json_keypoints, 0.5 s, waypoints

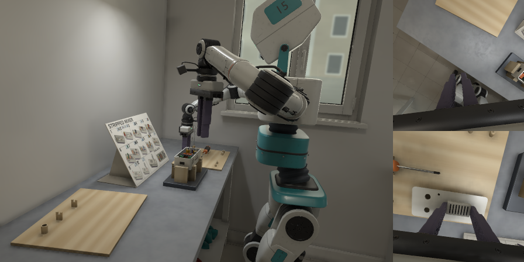R 520 -311 45, 0 0 -100, 2 100 0, 59. L 318 320 308, 1 0 -100, 65 -76 0, 15. Base. Camera 167 1175 486, 19 -96 -20, -98 -21 6
{"right": {"points": [519.7, -310.2, 165.2, 518.6, -350.2, 45.4, 520.5, -271.3, 45.0]}, "left": {"points": [316.8, 319.5, 427.7, 329.0, 306.5, 307.8, 306.2, 333.0, 307.7]}, "base": [0.0, 0.0, 0.000]}

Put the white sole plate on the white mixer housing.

{"right": {"points": [514.9, -290.7, 219.9, 514.0, -325.8, 100.1, 515.6, -256.8, 99.8]}}
